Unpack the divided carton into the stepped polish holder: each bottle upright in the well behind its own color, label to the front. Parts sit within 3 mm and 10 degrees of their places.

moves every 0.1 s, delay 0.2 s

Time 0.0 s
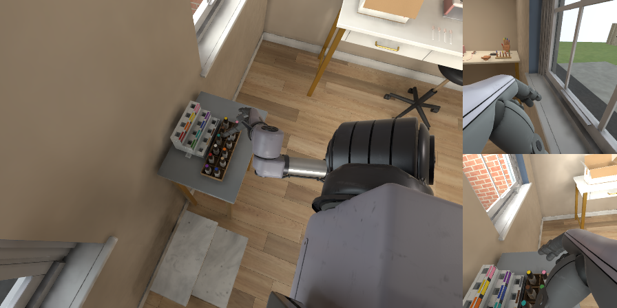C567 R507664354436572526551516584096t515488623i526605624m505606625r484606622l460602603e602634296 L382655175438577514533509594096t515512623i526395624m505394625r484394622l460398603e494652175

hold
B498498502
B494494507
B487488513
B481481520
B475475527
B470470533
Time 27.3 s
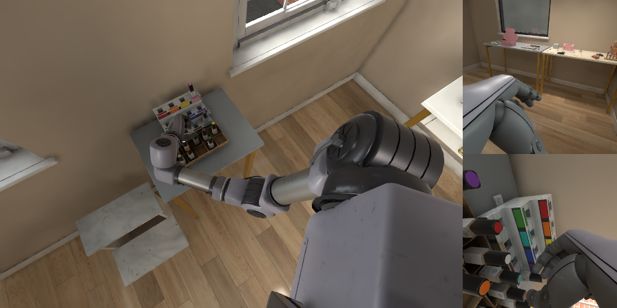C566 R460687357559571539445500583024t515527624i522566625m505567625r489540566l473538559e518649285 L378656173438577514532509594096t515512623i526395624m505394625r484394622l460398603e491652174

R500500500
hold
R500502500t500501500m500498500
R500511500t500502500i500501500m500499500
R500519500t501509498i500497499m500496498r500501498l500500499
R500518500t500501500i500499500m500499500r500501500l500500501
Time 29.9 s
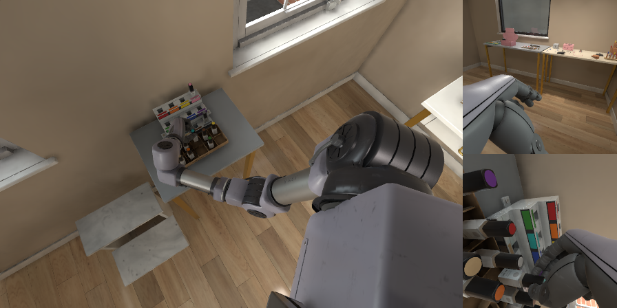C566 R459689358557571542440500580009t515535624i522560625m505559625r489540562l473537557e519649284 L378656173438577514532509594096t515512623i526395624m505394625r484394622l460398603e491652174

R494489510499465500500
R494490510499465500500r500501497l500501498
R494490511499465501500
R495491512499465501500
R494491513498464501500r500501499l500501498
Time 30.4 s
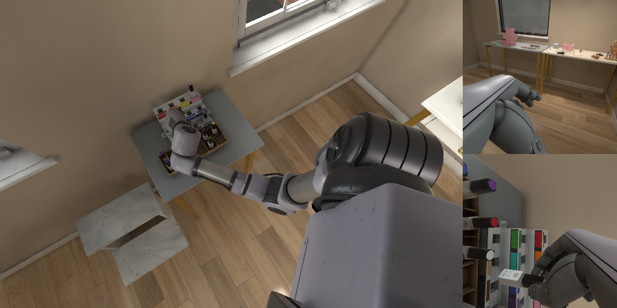C566 R454679364524572565406502533009t515535624i522560625m505558625r488541558l473538554e535652288 L378656173438577514532509594096t515512623i526395624m505394625r484394622l460398603e491652174

R493491514498464501500
R492491516498464501500
R491492518497466501500
R489496519497474500500r500501499l500501499
R488501519498483500500
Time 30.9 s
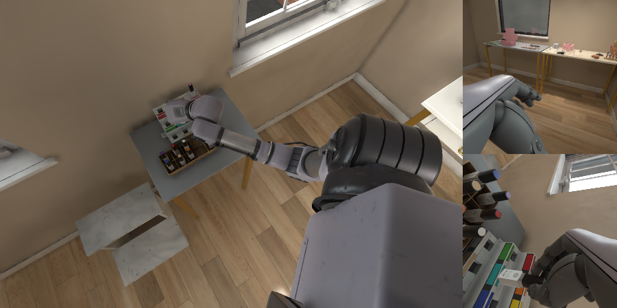C566 R448675371479573565405501468009t515535624i522560625m505558625r488542556l473539551e551647312 L378656173438577514532509594096t515512623i526395624m505394625r484394622l460398603e491652174

R492509512499492500500
R497514504
R500511500
hold
hold
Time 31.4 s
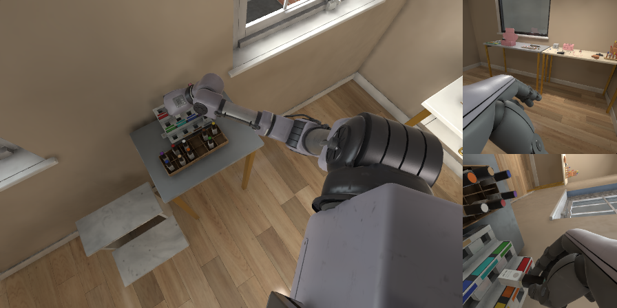C566 R443677377462574555417500444009t515535624i522560625m505558625r488543555l472540550e550640326 L379656173438577514532509594096t515512623i526395624m505394625r484394622l460398603e491652174

hold
hold
R500502500500498500500
R500504500501497500500
R500505500
R500506500
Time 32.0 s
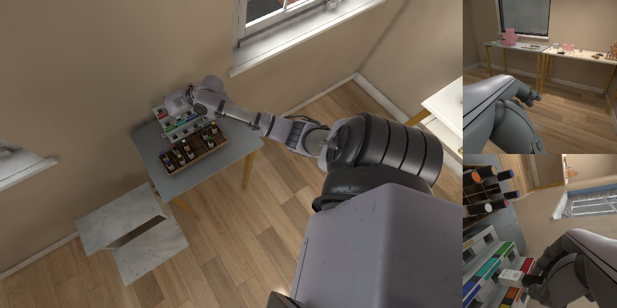C566 R443678377461574555418500443009t515535624i522560625m505558625r488543555l472540550e550640326 L378656173438577514532509594096t515512623i526395624m505394625r484394622l460398603e491652174

R500506500
R500506500
R500506500
R500506500
R500505500
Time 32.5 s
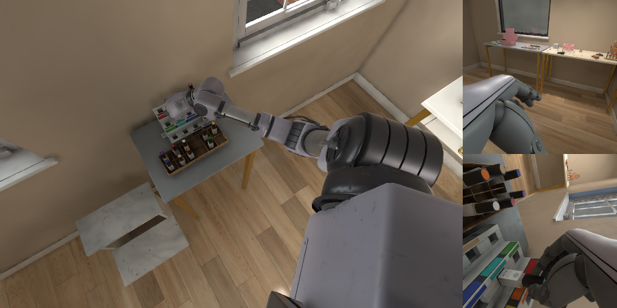C566 R443681378461574555419500442009t515535624i522560625m505558625r488543555l472540550e550641325 L378656173438577514532509594096t515512623i526395624m505394625r484394622l460398603e491652174

R500505500
R500505500
hold
hold
R501501500t502519493i499490496m500490495
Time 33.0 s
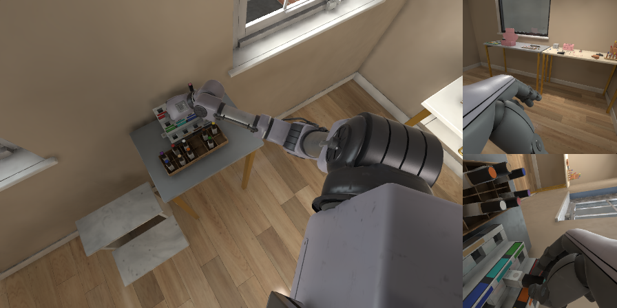C566 R443684378461574555419500442009t515535624i522560625m505558625r488543555l472540550e549641324 L378656173438577514532509594096t515512623i526395624m505394625r484394622l460398603e491652174

R500502500t501509497i500495498m500495498
Rt500499500i500501500m500500501
Rm500501500
Ri500501500m500501500
R501500500t501500500i500501500m500501499
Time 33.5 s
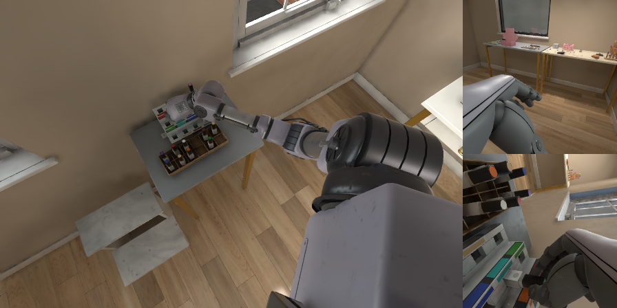C566 R443684378460573555419500442011t515533624i522560625m505559625r488543555l472540550e549641324 L378656173438577514532509594096t515512623i526395624m505394625r484394622l460398603e491652174

R500490500t500499500i500502500m500502500
R500480498500499500500t500494500i501506500m500507500r500499502l500499501
R502474489500493500500t500493500r500499505l500499504
R505475479499486500500t500496500r500499506l501497505
R506487474499478500500i500501500r500499505l501498505
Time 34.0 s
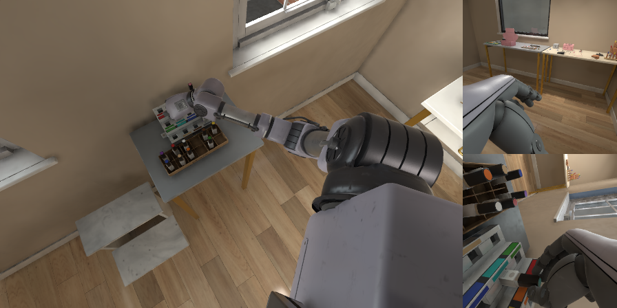C566 R443680377460574555419500441017t515531624i522563625m505562625r488543556l472540551e550641325 L378656173438577514532509594096t515512623i526395624m505394625r484394622l460398603e491652174

R506501472499471500500r500499505l500499505
R505508471499468500500r500499504
R505510471498466500500r500499503l500501503
R505510472498466500500r500499502
R505510472499466500500l500500501
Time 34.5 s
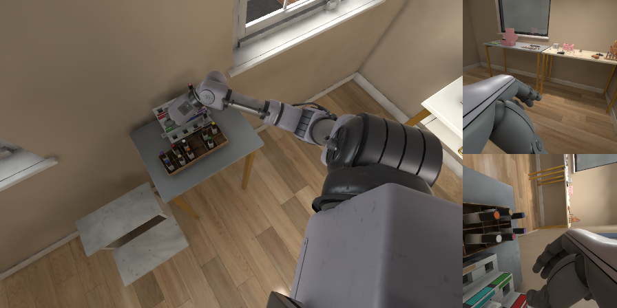C566 R446676363442574534449500414025t515527624i522567625m505567625r489541564l473537558e556635333 L379656173438577514532509594096t515512623i526395624m505394625r484394622l460398603e491652174

R504511471500466499500
R503512470500467499500
R503513469500472499500
R504515467500476499500
R503515473500486499500
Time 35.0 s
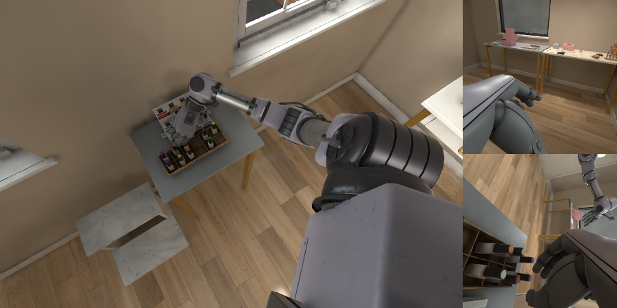C566 R448681347434575495507500400025t515527624i522567625m505567625r489540566l473538560e544636332 L378656173438577514532509594096t515512623i526395624m505394625r484394622l460398603e491652174

R501512483500495499500
R501507493
hold
R500500500
hold
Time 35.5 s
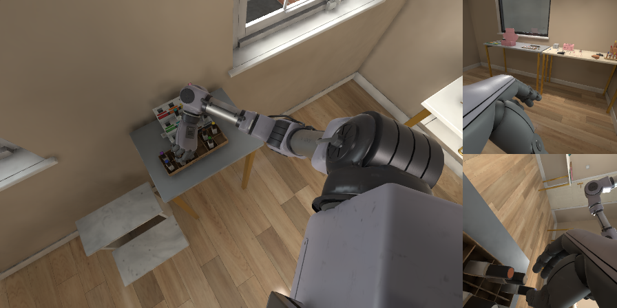C566 R449688335437575481530500404025t515527624i522567625m505567625r489540566l473538560e537640325 L378656173438577514532509594096t515512623i526395624m505394625r484394622l460398603e491652174

R500502500t500501500i500498500m500498500
R500510500t500503499m500498499
R500519499t501510498i500495499m500495498r500500498l500500498
R501518499t500501500i500499500m500499500r500500501l500500499
R501512500500500500500t500505499i500497499m500497499r500500499
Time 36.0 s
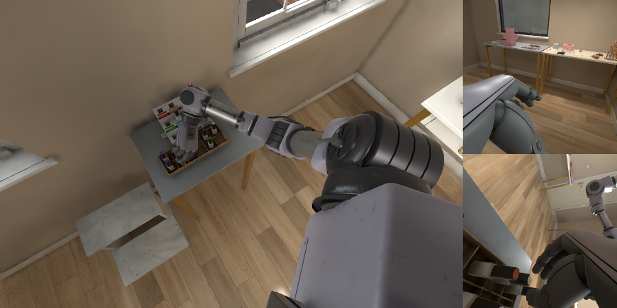C566 R449691335437576481530500404022t515529624i522565625m505565625r489540566l473538560e537640325 L378656173438577514532509594096t515512623i526395624m505394625r484394622l460398603e491652174

R500506501t499496501i500502500m500501501r500500501l500500501
hold
Ri500502501m500502501
hold
Rt500501500m500499500
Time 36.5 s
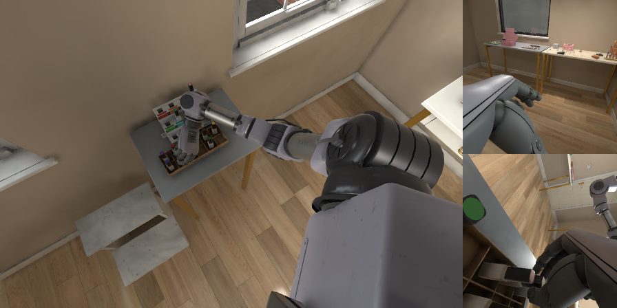C566 R449695335437575481530500404020t515530624i522565625m505564625r489540566l473538559e535641323 L378656173438577514532509594096t515512623i526395624m505394625r484394622l460398603e491652174

Rt500504500i500496500m500495500
R501501500i499494500
Rt500504500m500495500
Rt500503500i499494500m500495500
Rt500499500i500499499m500495500
Rt501507498i500495498m500497498r500500499
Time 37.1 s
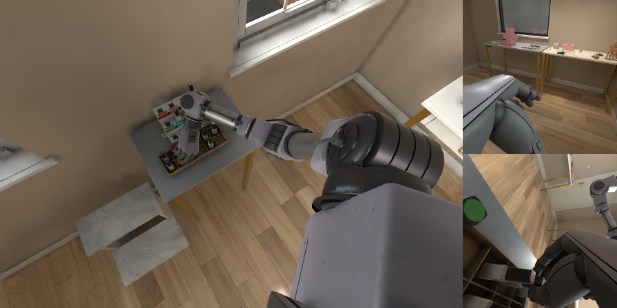C566 R450696335437575481530500404013t515532624i522561626m505560625r489540566l473538559e535641323 L378656173438577514532509594096t515512623i526395624m505394625r484394622l460398603e491652174

Rt502517495i499492497m500495497r500500497l500500498
R500499500t503525491i499489496m500493495
R500490500t503523491r500500497l500500497
R500479500500501500500i499487496m500490496r500500497
R500466502500508500500t503521492m500489495l500500498
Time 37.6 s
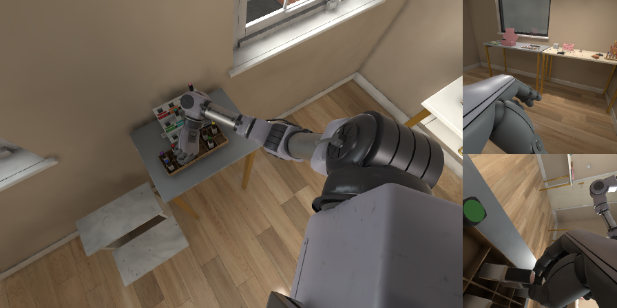C566 R450695334437575481530500404009t515534624i522559625m505558625r489540563l473538558e535641323 L378656173438577514532509594096t515512623i526395624m505394625r484394622l460398603e491652174

R500459503499517500500i499486495r500500497l500500498
R501461509499525499500
R501470516499531499500r500501497l500500498
R499480524498533500500
R499490529498533500500i499487495r500501498l500501498
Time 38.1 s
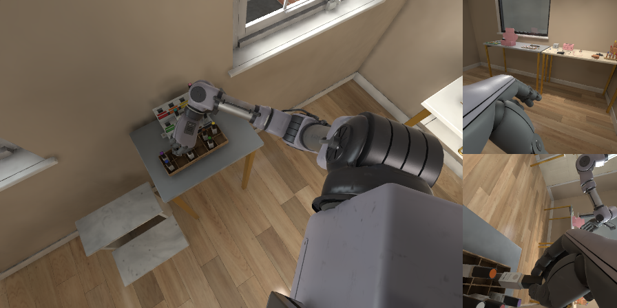C566 R450677338436577499501500400009t515535624i521559626m505558625r489540559l473538555e548638329 L378656173438577514532509594096t515512623i526395624m505394625r484394622l460398603e490652174

R498497533499535500500
R498502533500535500500r500501499l500501498
R498507533500535499500
R498511533500533499500
R498520530500528499500r500501499l500501499
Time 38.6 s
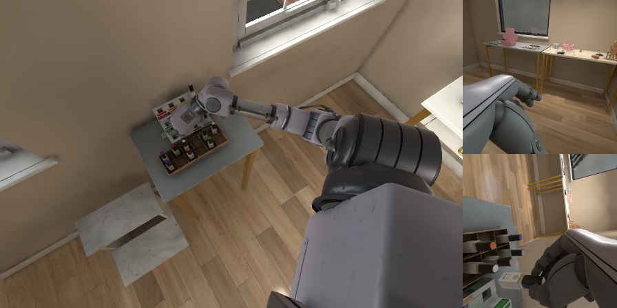C566 R449674355447578534443498418009t515535624i521559626m505558625r488542557l473539552e561635331 L379656173438577514532509594096t515512623i526395624m505394625r484394622l460398603e491652174

R499529525501520499500
R500528515501510499500
R500522505
R500512501501501500500
R500505500
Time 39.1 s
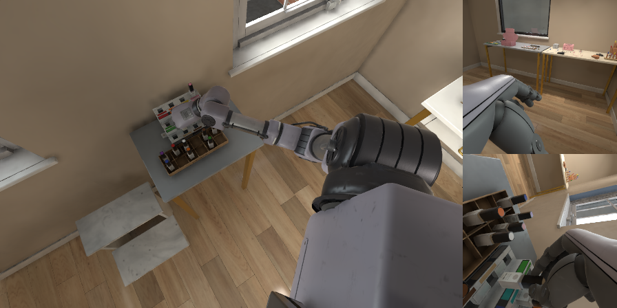C566 R450685368464579550418498443009t515535624i521559626m505558625r488543556l472540551e557642321 L378656173438577514532509594096t515512623i526395624m505394625r484394622l460398603e491652174

hold
hold
hold
R500502500499499499500
R500504501497498499500
R500504501
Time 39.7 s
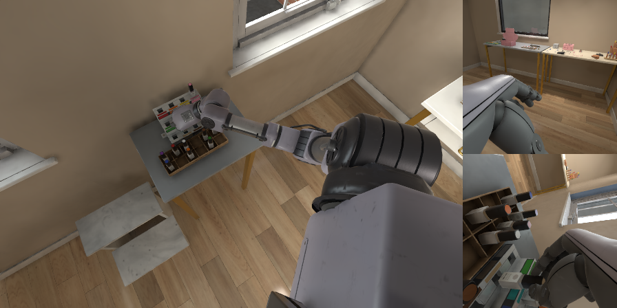C566 R450687368464579550417499444009t515535624i521559626m505558625r488543556l472540551e556643320 L378656173438577514532509594096t515512623i526395624m505394625r484394622l460398603e491652174

R500505500
R500506499
R500506500
R500506500
R500506500
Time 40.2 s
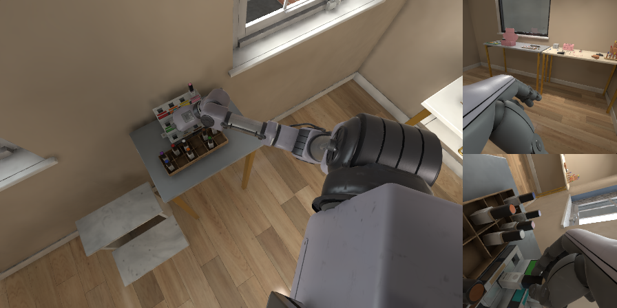C566 R449690368464580548418498442009t515535624i521559626m505558625r488543556l472540551e555643321 L378656173438577514532509594096t515512623i526395624m505394625r484394622l460398603e491652174

R500506500
R500505501
R500505500
hold
R500502500
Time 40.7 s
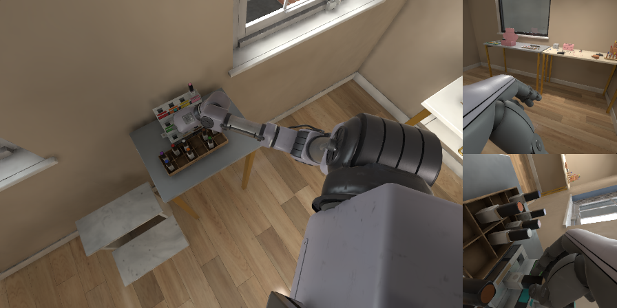C566 R450693368464580548418498442009t515535624i521559626m505558625r488543556l472540551e554643320 L378656173438577514532509594096t515512623i526395624m505394625r484394622l460398603e491652174

hold
R500500500
hold
hold
hold
hold
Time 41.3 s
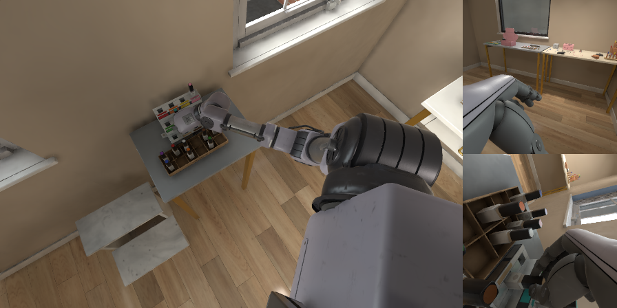C566 R449694368464580548418498442009t515535624i521559626m505558625r488543556l472540551e554643319 L378656173438577514532509594096t515512623i526395624m505394625r484394622l460398603e491652174

hold
Rt502520493m500490496l500501500
R500501500t501510497i500494498m500495498
Rt501500500i500501500m500499500l500499500
Rt501500500m500501500l500499500
Rt500499500i500501500
Ri500501500m500501500
R500499500t500499500i500501500m500502500
R500490500t500495500i501506500m500506500r500500501l500500501
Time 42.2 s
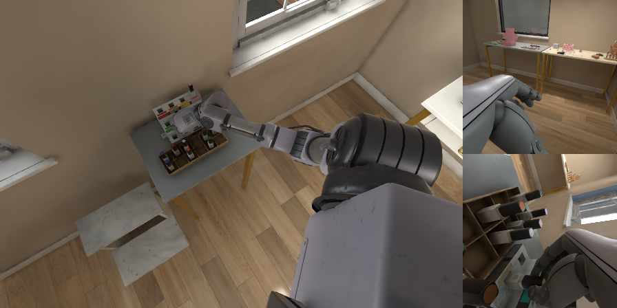C566 R449694368464580548418498442013t515532624i522561626m505560625r488543556l472539551e554643319 L378656173438577514532509594096t515512623i526395624m505394625r484394622l460398603e491652174

R500479500t500493500i501506500m500507500r500499505l500499504
R500463500501502501500t500495500m500505500r500497506l500499505
R501453499502504501500t500498500r500497507l500499505
R507458497503506501500r500499505l500499505
R514472495504507501500r500500504
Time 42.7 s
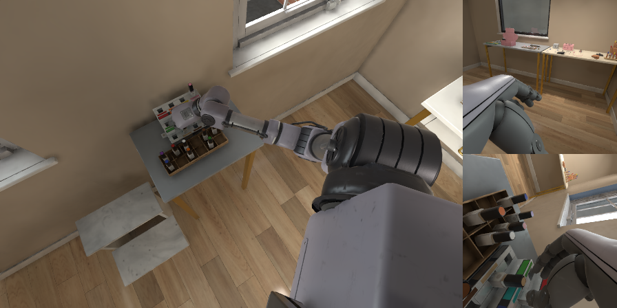C566 R450682368464579549417498444026t514526624i522567626m505567625r489541561l473538555e556642322 L378656173438577514532509594096t515512623i526395624m505394625r484394622l460398603e491652174

R526497491504508501500
R535520489505509502500l500500501
R537532488504508502500
R532533490503506501500
R522527494
